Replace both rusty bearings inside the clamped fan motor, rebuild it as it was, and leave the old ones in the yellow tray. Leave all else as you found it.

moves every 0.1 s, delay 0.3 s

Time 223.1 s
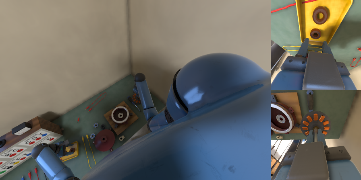C555 R506694367500600500564500577016e528654292 L377728266524597509469498595048e429652221

L538495529501531510500
L537495529501531509500
L536495527500530508500
L529495522499524507500
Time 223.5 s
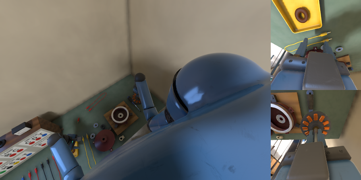C555 R506694367500600500564500577016e528654292 L392724278513599504511495599055e438654219

L521496516500517505500
L511498508500509502500
L504499501500503500500
hold
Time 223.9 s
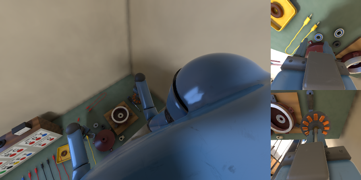C555 R506694367500600500564500577016e528654292 L406722290501600500550500587055e443654219

hold
L500500499
L500500499
L500506499
